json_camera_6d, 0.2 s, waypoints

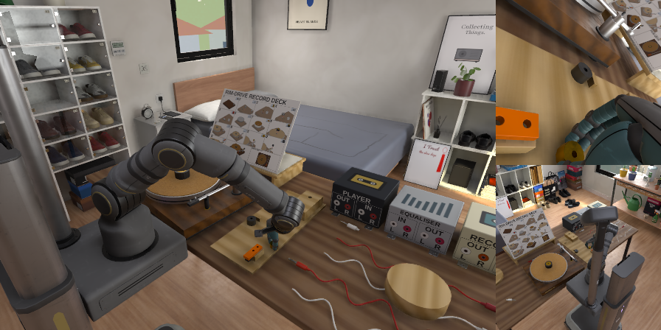R 77 238 905, 2 90 44, -15 -43 89, 18, tips 12 23 104, 18 53 106, 4 55 105. Base. Camera 1417, -2 -90 -44
{"arm": {"position": [0.077, 0.238, 0.905], "rotation": [-0.988, 0.089, -0.129, -0.155, -0.433, 0.888], "gripper": 0.018, "thumb": [0.012, 0.023, 0.104], "index": [0.018, 0.053, 0.106], "middle": [0.004, 0.055, 0.105]}, "base": [0.000, 0.000, 0.000]}

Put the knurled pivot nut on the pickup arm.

{"arm": {"position": [0.077, 0.235, 0.904], "rotation": [-0.988, 0.089, -0.129, -0.155, -0.433, 0.888], "gripper": 0.003, "thumb": [0.014, 0.040, 0.100], "index": [0.018, 0.042, 0.103], "middle": [0.004, 0.050, 0.103]}, "base": [0.000, 0.000, 0.000]}
